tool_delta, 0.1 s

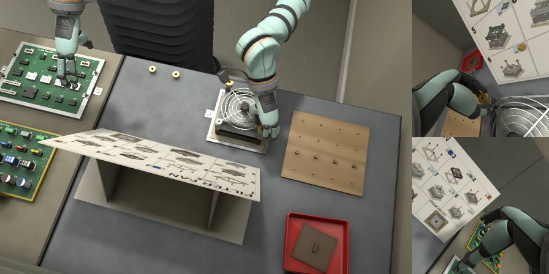R -262 689 460, 0 100 0, -25 0 -97, 81, tips 13 -10 103, 18 89 104, 3 90 105. L 128 837 380, -1 100 0, -39 -1 92, 22, tips 13 -22 104, 20 -56 105, 5 -57 105. Base. Camera 933, 0 92 39, 100 0 0

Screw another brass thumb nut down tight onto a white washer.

R500500500500500500500 L500499499502499439499t500500500i500500500m501500500 B500500500
